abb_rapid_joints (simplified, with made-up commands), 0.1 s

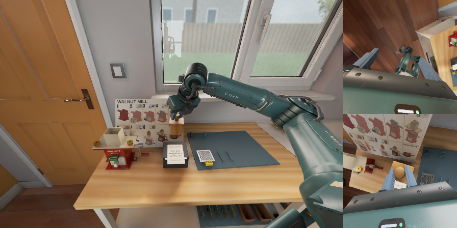R joints 94 52 -73 113 -104 90 53, 506 -210 254, 50 5 -86, 9 -100 0, 27. L joints 22 132 0 92 132 -111 31, 268 469 427, 0 0 -100, 50 -87 0, 110. Torso joints 342. Base. Head -21 29. Camera 114 -33 497, 82 -32 -48, -36 -93 0
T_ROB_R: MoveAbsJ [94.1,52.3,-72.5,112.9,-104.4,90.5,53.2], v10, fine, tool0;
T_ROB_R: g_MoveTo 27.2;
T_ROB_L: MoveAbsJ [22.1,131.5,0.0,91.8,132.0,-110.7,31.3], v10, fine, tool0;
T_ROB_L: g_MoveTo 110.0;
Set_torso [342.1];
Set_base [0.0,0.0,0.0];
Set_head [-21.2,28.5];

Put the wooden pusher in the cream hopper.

T_ROB_R: MoveAbsJ [97.0,41.7,-73.9,107.7,-104.8,92.4,57.5], v500, fine, tool0;
T_ROB_R: g_MoveTo 21.5;
T_ROB_L: MoveAbsJ [22.1,131.5,0.0,91.9,132.0,-110.7,31.4], v10, fine, tool0;
Set_base [0.1,0.1,0.0];
